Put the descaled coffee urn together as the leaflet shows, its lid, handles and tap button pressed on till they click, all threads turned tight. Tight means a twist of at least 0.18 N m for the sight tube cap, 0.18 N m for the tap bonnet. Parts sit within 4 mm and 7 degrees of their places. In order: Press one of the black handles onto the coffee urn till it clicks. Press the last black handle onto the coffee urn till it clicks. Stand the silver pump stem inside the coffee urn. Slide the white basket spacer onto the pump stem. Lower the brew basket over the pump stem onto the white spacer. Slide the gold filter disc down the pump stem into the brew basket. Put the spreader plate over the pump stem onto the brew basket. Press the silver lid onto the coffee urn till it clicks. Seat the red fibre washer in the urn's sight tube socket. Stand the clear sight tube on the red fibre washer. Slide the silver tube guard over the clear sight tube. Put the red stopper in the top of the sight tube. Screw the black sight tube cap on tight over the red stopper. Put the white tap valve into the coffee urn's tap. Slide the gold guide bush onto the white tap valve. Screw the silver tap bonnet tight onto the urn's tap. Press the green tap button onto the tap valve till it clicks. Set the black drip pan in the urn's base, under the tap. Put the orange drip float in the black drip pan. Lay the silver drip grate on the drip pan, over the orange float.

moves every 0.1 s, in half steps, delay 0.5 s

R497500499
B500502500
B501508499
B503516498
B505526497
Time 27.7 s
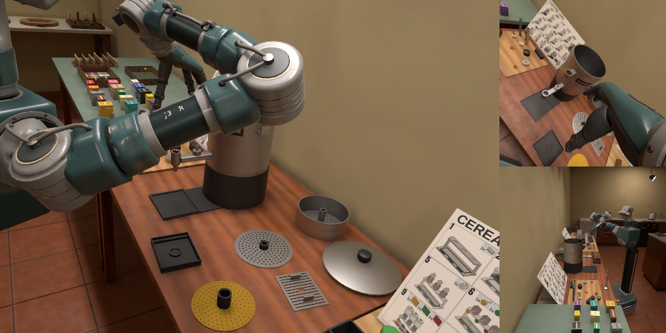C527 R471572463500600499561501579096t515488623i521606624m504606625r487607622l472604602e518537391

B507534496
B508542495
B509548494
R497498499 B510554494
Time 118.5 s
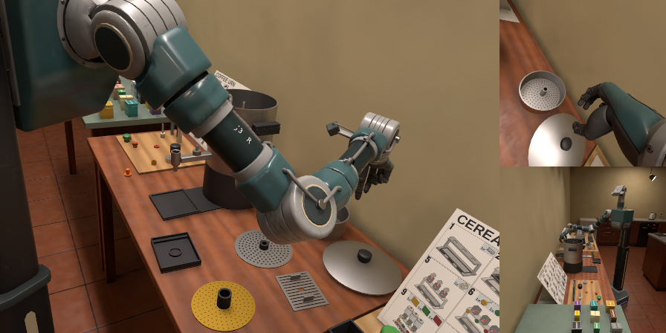C527 R590617463501600499547500589034t515522624i524572625m507571625r490540566l479539560e532581374

R478552544502482499500
R486542524502490499500
R491532510
R494516502
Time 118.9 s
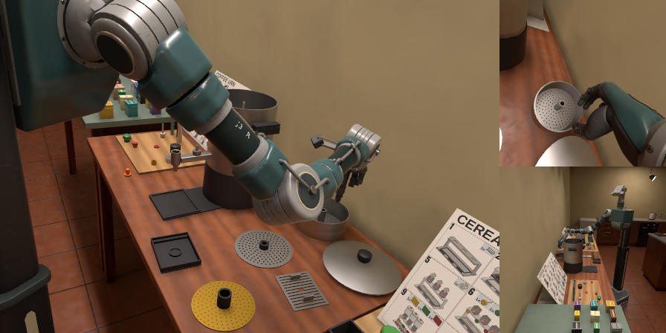C527 R583630480500600499525501597034t515522624i524572625m507571625r490540566l479539560e531583389

R496506501
hold
R497498499500498500500
hold
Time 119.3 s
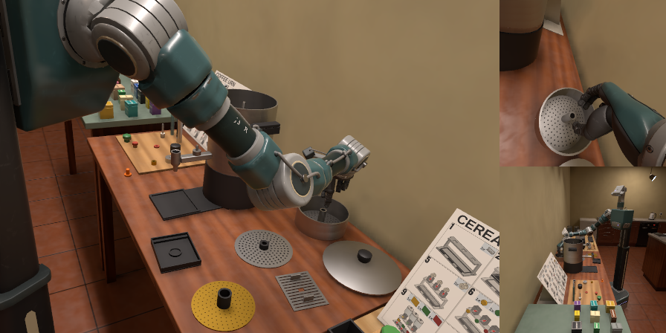C527 R579641488500600500514500599034t515522624i524572625m507571625r490540566l479539560e528584400

hold
R497514499499502498500
R497532499
R496538499
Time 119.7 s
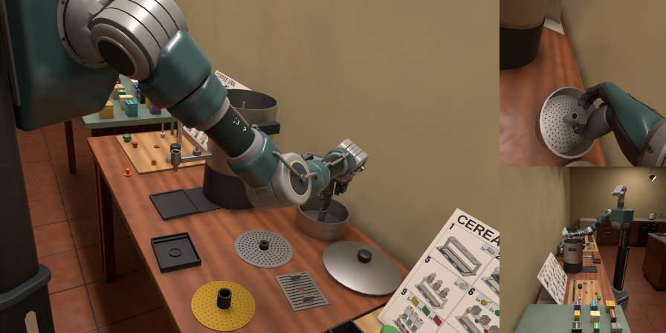C527 R579643489500600500514500599034t515522624i524572625m507571625r490540566l479539560e527584401

R496530499
R496516499
hold
R497498499
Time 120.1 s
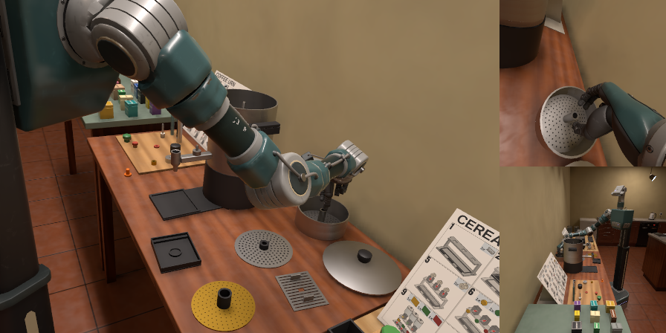C527 R579645489501600500514500599034t515522624i524572625m507571625r490540566l479539560e527584401

hold
Rt500502500i500498500m500497500
Rt500508500i500492500m500492500
Rt500512500i500489500m500488500
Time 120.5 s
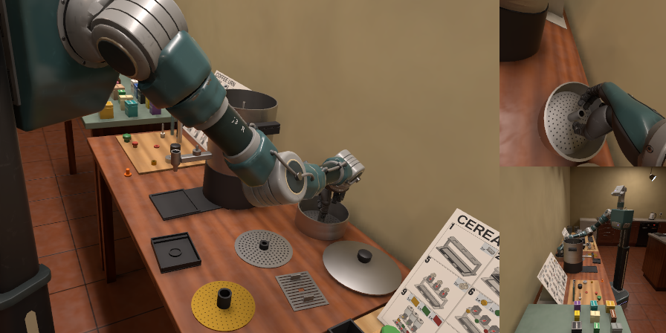C527 R579650489501600500514500599034t515522624i524572625m507571625r490540566l479539560e526584404

Rt500511500i500488500m500489500
Rt500503499i500499499m500498499
Rt501506498i499498499m499497498r500500498l500501498
Rt501513495i499496498m499495497r500500497l500500497
Rt501507498i499497500m500497499l501500497
R497494499m500496499r500500497l501500497
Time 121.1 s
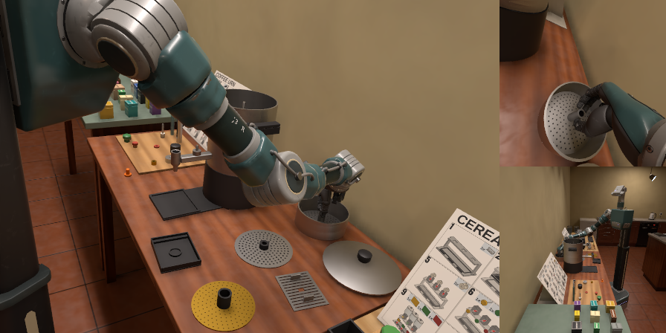C527 R579650489501600500514500599017t515531624i524563625m507563626r490540566l479539560e526584404

R497476499t500507498i499496499m500495498r500500497
R497456499t500509497i500495498l500500498
R494432502t500510497m500494497r500500497l500500498
R487416505l500500498
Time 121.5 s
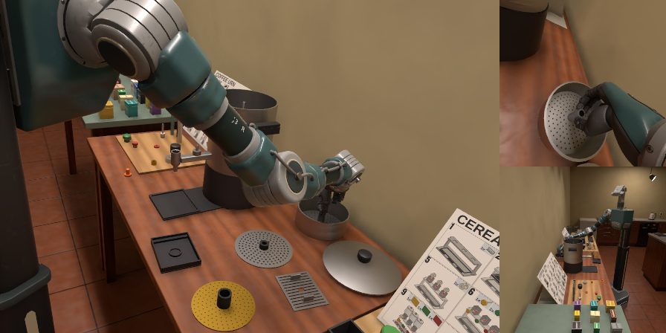C527 R579650489501600500514500599013t515533624i523561625m506562625r490540564l479539557e526584404

R483402506t501511497i499495499r500501497l500501498
R479396508t501513496i499494498m499493497l500501498
R477394508t501514495r500501498
R476392511t501515495i499493497m499492497l500501499
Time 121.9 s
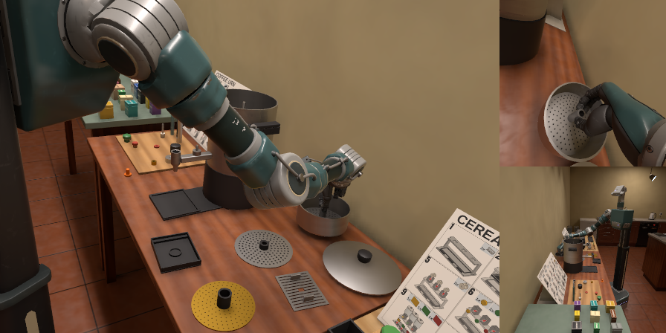C527 R579645489501600500514500599013t515533624i524561625m506561625r490540561l479539555e527584402

R476390511r499501499l500501499
R474388512
R472390510
R471390513m500491497r500501499
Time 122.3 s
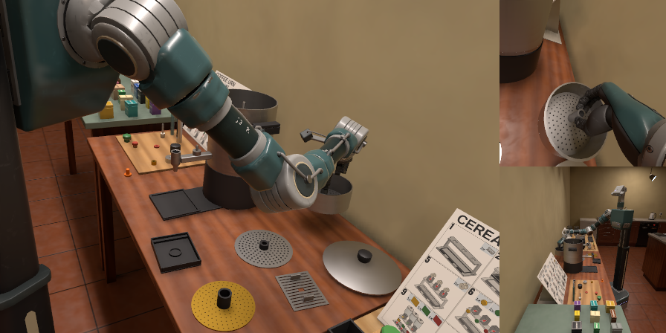C527 R576626490501600500514500599012t515533624i524560625m506561625r490541558l479540552e529583397

R469392514500498500500
R465394515
R459396517
R454398519
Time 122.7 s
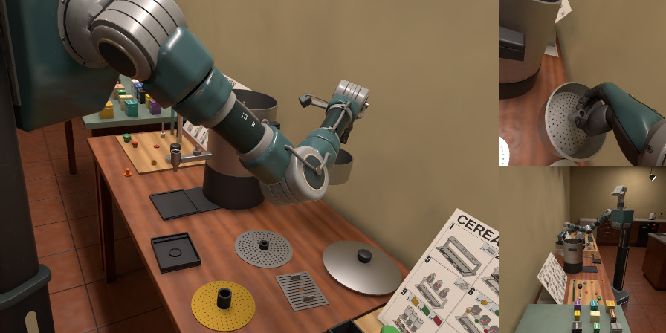C527 R571604492501600500514500599011t515534623i524560624m505561625r490541557l478541551e533579398

R447402524
R438410527
R423428535
R413448541
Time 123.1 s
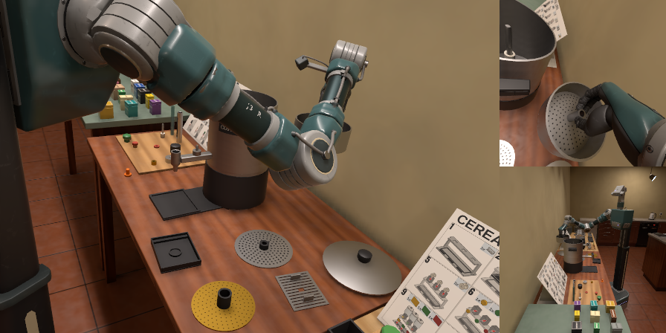C527 R565583495501600500513500599011t515534623i524560624m505561626r490542556l478541551e537573402

R404472546
R400488547
R398498546
R398498546
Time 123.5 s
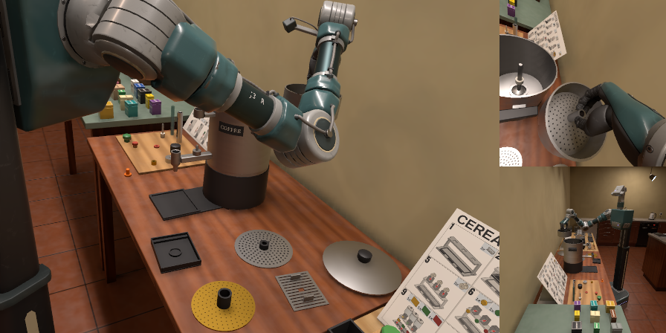C527 R554564500501600500514500599011t515534623i524560624m505561626r490542556l478541551e538566412

R403498544
R411500541
R427512533
R445522524
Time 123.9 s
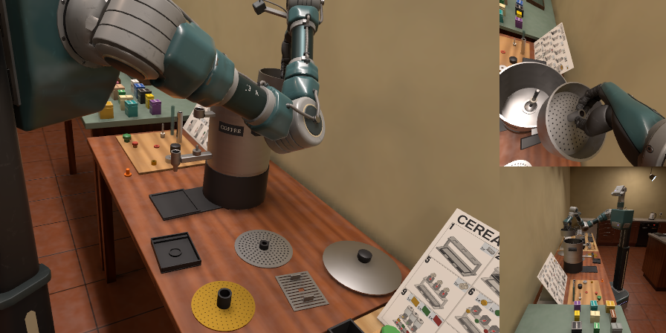C527 R535560510501600500513500599011t515534623i524560624m505561626r490542556l478541551e533564423

R468528512t500514496m500491496r500501499l500501500
R486526503
R496516499
R497506499
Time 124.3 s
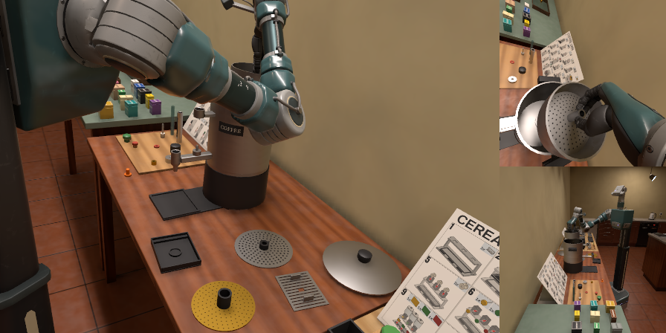C527 R516560519501600500513500599011t515534623i524560624m505561626r490542556l478541551e525565433

hold
hold
hold
R497500499
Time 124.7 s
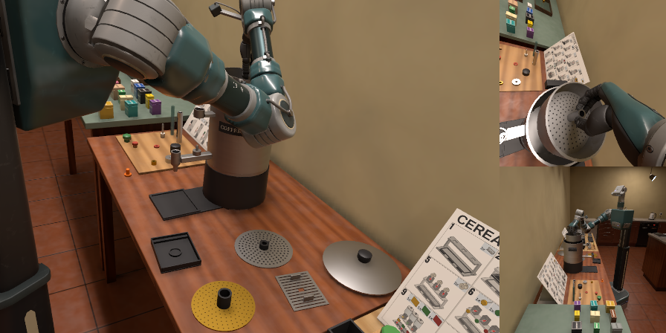C527 R511566521501600500514500599011t515534624i524560624m505561626r490543556l478542551e522567434

R496504499501500497500
R496508499503500497500
R496510499502500495500
R496510499503500497500
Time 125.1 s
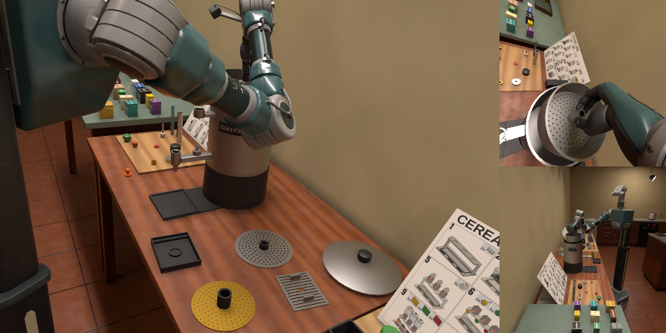C527 R511566521501600500513500599011t515534624i524560624m505561626r490543556l478542551e521568434

R496508499
R496506499
R497506499
R497508499
